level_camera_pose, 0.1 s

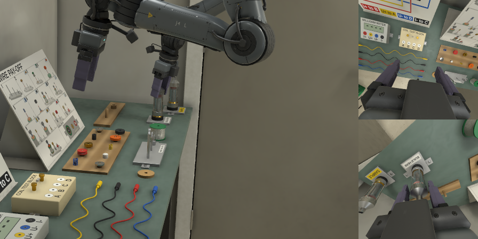R -41 530 2103, -20 97 11, -47 0 -88, 51. L -210 336 1408, -20 98 1, 5 0 100, 94. Base. Camera 641, 2 29 96, 100 -6 0
R490633776480597511453500412051 L448584602480598501505500600094 B500500500

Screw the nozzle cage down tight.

R490632776496600502453500412051
